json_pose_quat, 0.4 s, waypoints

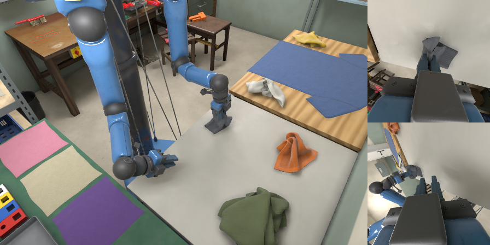R 391 -224 261, 21 80 -56, -14 -54 -83, 17. L 394 150 220, 2 21 -98, -10 -97 -21, 11. Base. Camera 780 -615 1047, -44 53 -72, 79 61 -3
{"right": {"position": [0.391, -0.224, 0.261], "rotation": [0.467, -0.875, 0.113, -0.063], "gripper": 0.017}, "left": {"position": [0.394, 0.150, 0.220], "rotation": [0.105, -0.993, 0.050, -0.006], "gripper": 0.011}, "base": [0.000, 0.000, 0.000]}

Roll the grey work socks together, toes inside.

{"left": {"position": [0.392, 0.130, 0.213], "rotation": [0.210, -0.974, 0.077, -0.017], "gripper": 0.006}}
